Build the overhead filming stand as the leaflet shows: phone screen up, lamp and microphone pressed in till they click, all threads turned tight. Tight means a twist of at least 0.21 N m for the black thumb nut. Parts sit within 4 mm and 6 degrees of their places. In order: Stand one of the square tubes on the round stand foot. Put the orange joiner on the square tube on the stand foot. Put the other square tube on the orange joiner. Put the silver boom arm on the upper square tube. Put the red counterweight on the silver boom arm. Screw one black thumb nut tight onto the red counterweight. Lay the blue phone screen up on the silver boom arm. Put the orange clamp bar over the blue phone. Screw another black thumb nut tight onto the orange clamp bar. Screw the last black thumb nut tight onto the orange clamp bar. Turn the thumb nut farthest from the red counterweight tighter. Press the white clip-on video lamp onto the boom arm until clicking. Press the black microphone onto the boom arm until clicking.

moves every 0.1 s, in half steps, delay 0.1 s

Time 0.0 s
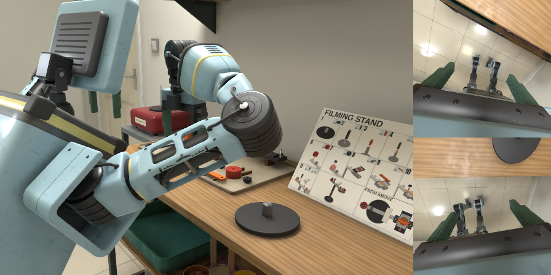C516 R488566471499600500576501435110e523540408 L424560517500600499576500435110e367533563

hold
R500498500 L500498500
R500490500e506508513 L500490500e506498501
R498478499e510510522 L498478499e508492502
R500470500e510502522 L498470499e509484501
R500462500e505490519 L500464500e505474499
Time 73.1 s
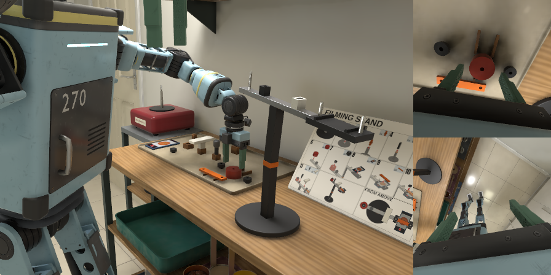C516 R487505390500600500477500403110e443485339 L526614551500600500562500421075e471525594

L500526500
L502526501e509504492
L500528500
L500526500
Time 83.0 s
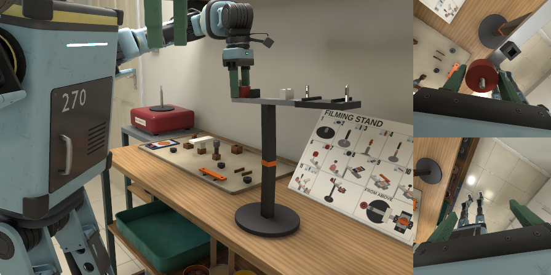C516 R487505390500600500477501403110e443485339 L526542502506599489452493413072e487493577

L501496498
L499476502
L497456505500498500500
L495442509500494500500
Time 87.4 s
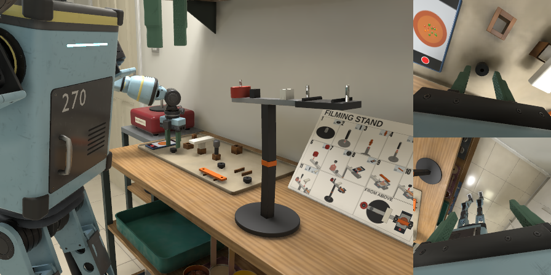C516 R487505390500600500477500403110e443485339 L466618622500600500580500440047e396538599

L500524500
L499516502
L500506500
hold
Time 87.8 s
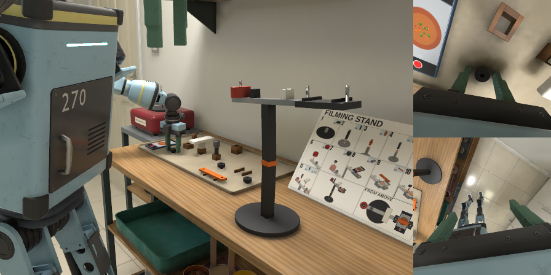C516 R487505390500600500477500403110e443485339 L466623622500600500580500440047e397540599

hold
L500500500500498500460
L500500500500498500460
L500500500500500500460
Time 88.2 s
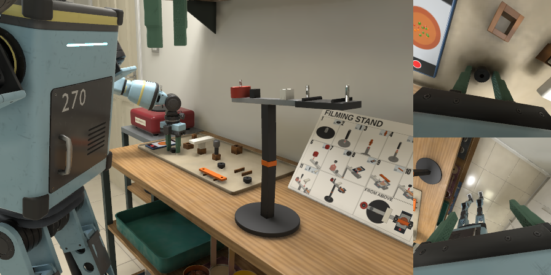C516 R487505390500600500477500403110e443485339 L466623622500600500580500440036e397540599

L500500500500500500471
L500496500
L501476498500502500500
L503456495
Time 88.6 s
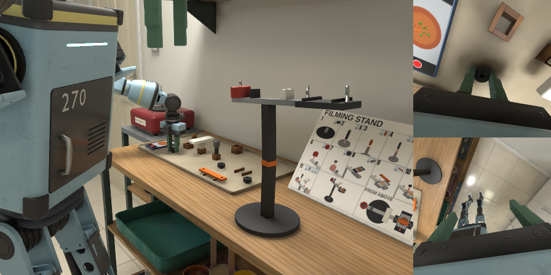C516 R487505390500600500477500403110e443485339 L466622622500600500580500440029e397540599

L509442484498504499500
L520434470498508499500e494484503
L532430454498508499500e500486504
L539430441498508499500e509488508
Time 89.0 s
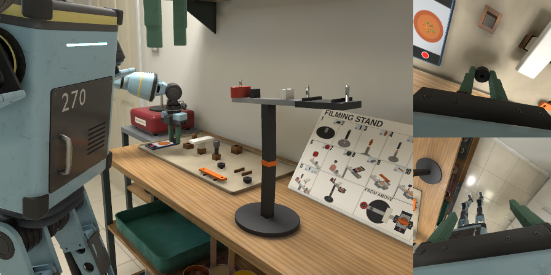C516 R487504390500600500477500403110e443485339 L469609617501600500577499437029e395536600

L541432433498508499500e517488510
L543432430498508499500e521488512
L541436429498506499500e531490514
L544436428497506498500e538490515
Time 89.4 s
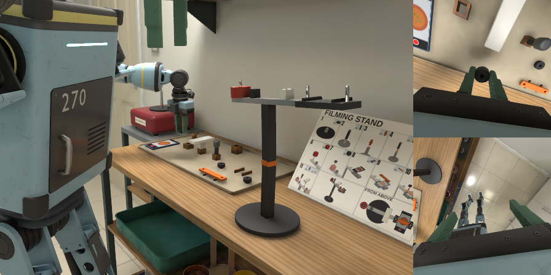C516 R487505390500600500477500403110e443485339 L478593600502600499573497432029e400533602

L545436427497506498500e547492515
L543438426497506501500
L543438426498506499500
L542438427497506498500
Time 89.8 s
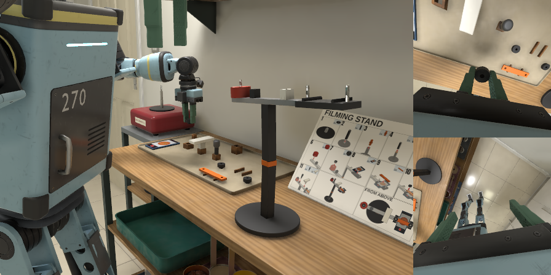C516 R487505390500600500477500403110e443485339 L486581586503600497570496429029e408531605

L542436427497506498500
L540436426498508499500e577474510
L540436426498508499500e579472507
L540436426498506499500e584464502
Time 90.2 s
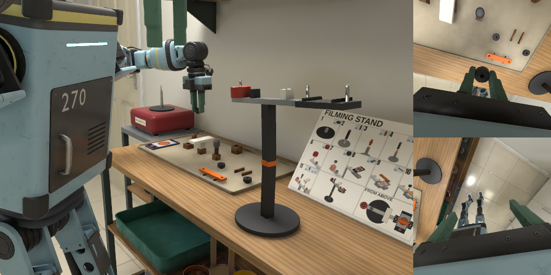C516 R487504390500600500477500403110e443485339 L495567570504600496567494426029e423525608

L540436426497506501500e587456497
L540436426496506500500
L540436426497506498500
L541434425497506498500
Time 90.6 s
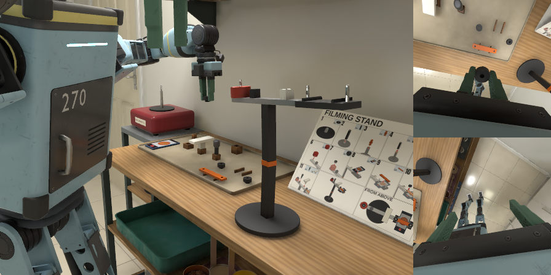C516 R487505390500600500477500403110e443485339 L503553554504600494563493423029e441516607

L541438425498508499500
L542440423498508499500
L542442420497508498500
L542446420497508498500
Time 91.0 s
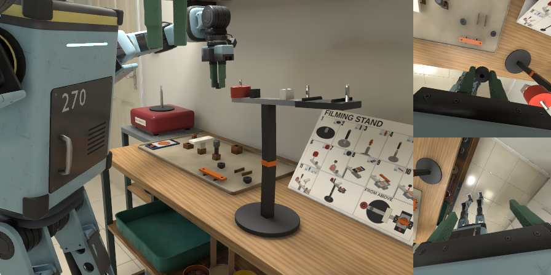C516 R487505390500600500477500403110e443485339 L512540538504600492559492420029e459503601

L543452418497508498500
L545460415497508498500e565444440
L545470415497508498500
L542480420498506499500
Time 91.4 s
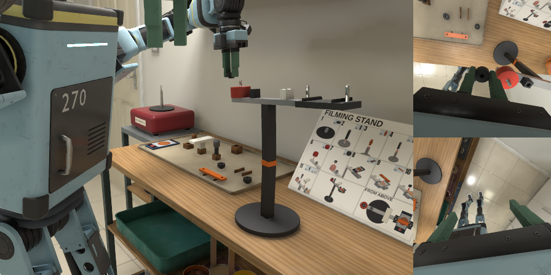C516 R487505390500600500477500403110e443485339 L521530520504599490554489417029e474491590

L535492432498506499500
L529500445
L518502469498502499500
hold
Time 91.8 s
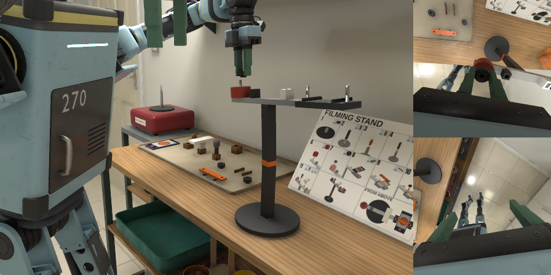C516 R487505390500600500477500403110e443485339 L528528506504599489551489415029e484485578

hold
hold
L490500494
L482500487
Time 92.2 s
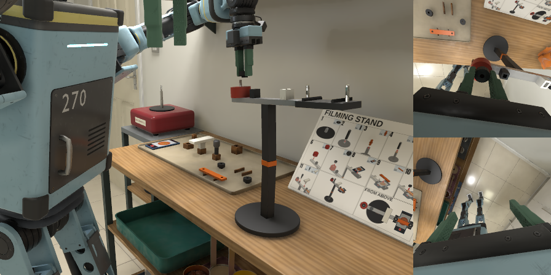C516 R487504390500600500477500403110e443485339 L528528505504599489551488415029e485485577

L482500487
L488500493500498500500
L495500497
L500500500500500500500
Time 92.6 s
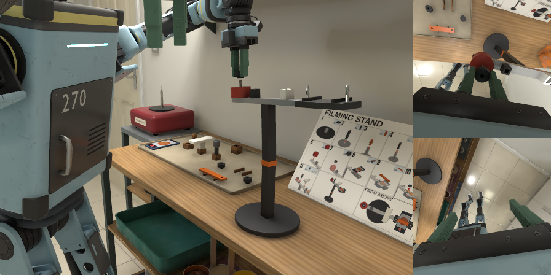C516 R487505390500600500477500403110e443485339 L525529503505599489552488415029e485485577

L500502500
hold
hold
L500502500
L501506498
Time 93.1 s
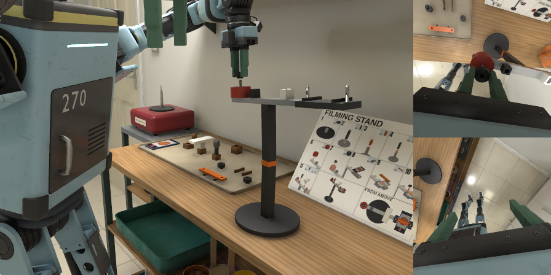C516 R487505390500600500477500403110e443485339 L525529503505599489551488415029e485485577

L501508498
L501510498
L500512500
L500512500
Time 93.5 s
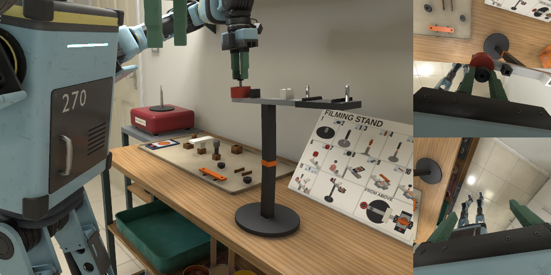C516 R487505390500600500477500403110e443485339 L525531503505599489551488415029e485486577

L501510498
L501510498
L501510498
L501510498
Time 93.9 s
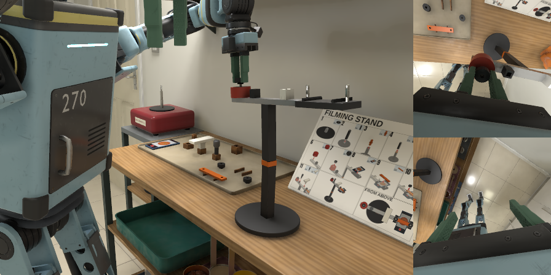C516 R487505390500600500477500403110e443485339 L525533503504599489551488415029e486487577

L500506500
L500500500
hold
hold
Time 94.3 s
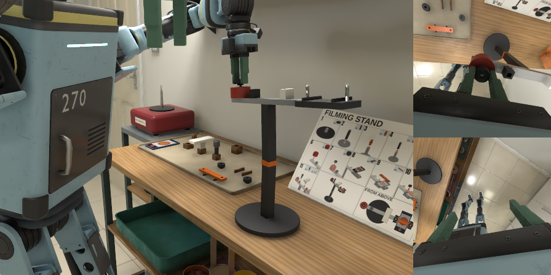C516 R487505390500600500477500403110e443485339 L525533503505599489551488415029e486487577

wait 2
L500500500
L500500500501516498505
L500500500504554493500
L500500500505586491500
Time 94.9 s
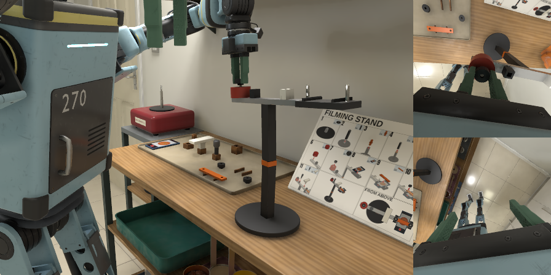C516 R487505390500600500477500403110e443485339 L525533503505599489548488413029e486487577

L500500500504600489500e502508501
L500500500504602489500
L500500500504602489500
L500500500504602489500
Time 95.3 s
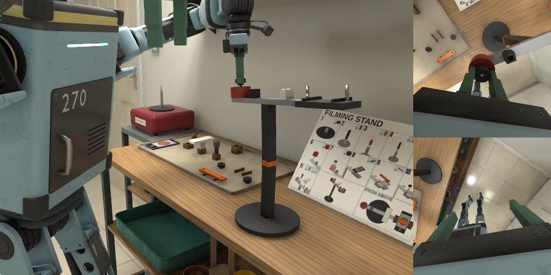C516 R487504390500600500477500403110e443485339 L525533503505599489480490402029e486489577

L500500500504602489500e502506501
L500500500506602490500
L500500500506602490500
L500500500504604489500e503508499
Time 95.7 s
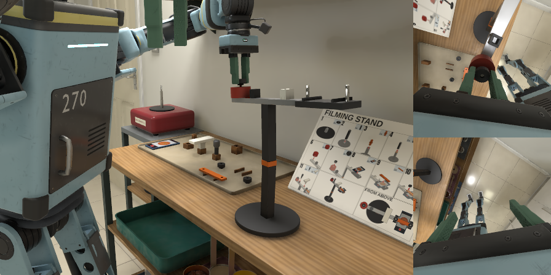C516 R487505390500600500477500403110e443485338 L525534503505599489418498443029e487491577

L500500500504604489500
L498500499506602490500
L500500500506602490500e504506498
L500500500506602490500
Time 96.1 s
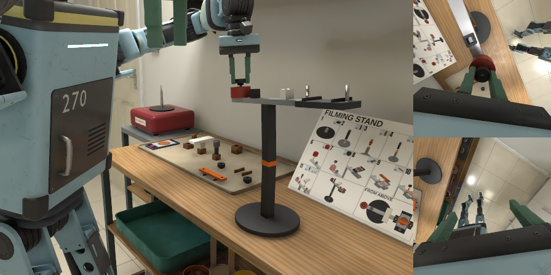C516 R487505390500600500477500403110e443485338 L525534503505599489401506516029e488493577

L500500500504602489500
L500500500504602489500e500506500
L500500500504602489500
L500500500504604489500
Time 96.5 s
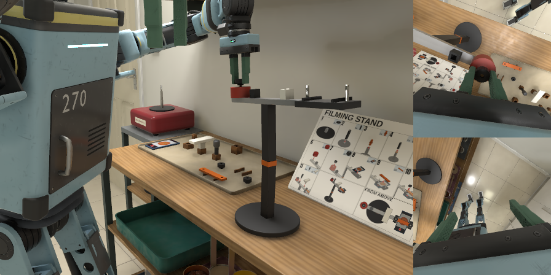C516 R487505390500600500477500403110e443485338 L525534503505599489440512579029e488495577

L500500500504604489500
L500500500504602489500e503504499
L500500500504602489500
L498500499504602489500
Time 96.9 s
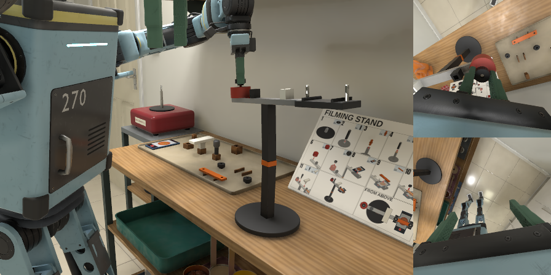C516 R487505390500600500477500403110e443485339 L525534503505599489513510599029e489496576

L498500499504602489500e501504498
L500500500503588490500
L500500500501548494500
L500500500501514498500
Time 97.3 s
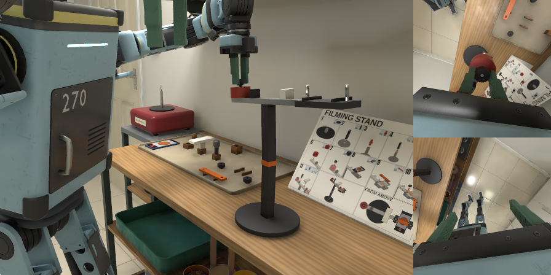C516 R487504390500600500477500403110e443485339 L525534503505599489575504566029e489498577

hold
hold
hold
L500500500500500500510
hold
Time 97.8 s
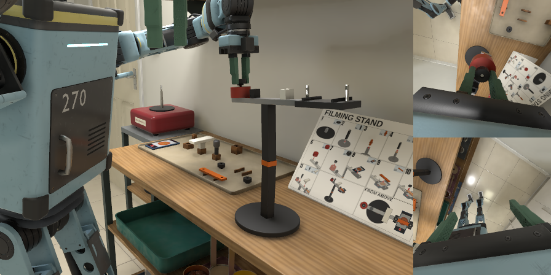C516 R487505390500600500477500403110e443485339 L525534502505599489579503561029e489498576

hold
hold
L500500500499484502500
L500500500496442507500
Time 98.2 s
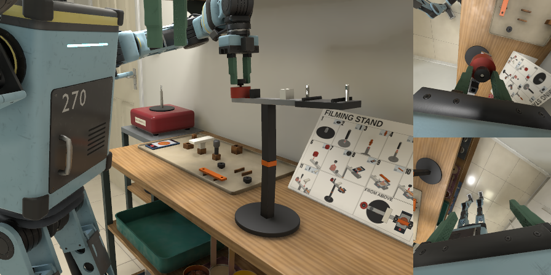C516 R487505390500600500477500403110e443485339 L525534502505599489579503561039e489498576

L500500500496406511500
L500500500495394513500e497488501
L500500500494392510500
L500498500494390510500
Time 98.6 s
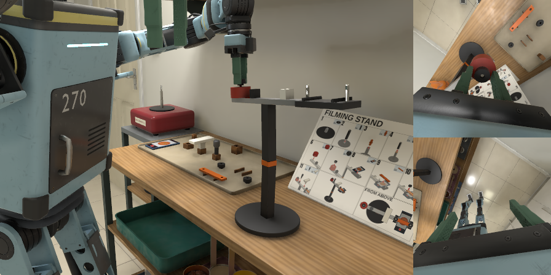C516 R487505390500600500477500403110e443485339 L525534502504599489532509594039e489497576

L500500500493390512500e497490501
L500500500495392513500
L500500500496392511500
L500498500494390510500e496490500
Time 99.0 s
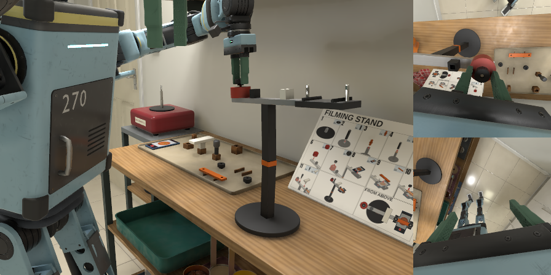C516 R487505390500600500477500403110e443485338 L525534503504599489453512588039e488495577

L500500500493390512500
L500500500493390512500
L500504500495392513500e497490501
L500500500496392511500
